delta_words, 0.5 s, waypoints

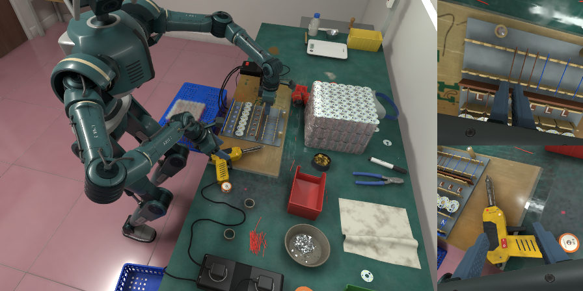R 23 767 693, 60 78 20, 31 1 -95, 62. L 216 819 964, 4 100 -1, -26 0 -96, 7. Base. Camera 868, 1 73 68, 100 -1 0

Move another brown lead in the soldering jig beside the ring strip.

R right 0 tipaway 0 L right 35 down 6 near 7 tipaway 1 tipleft 2 open 2 B500500500
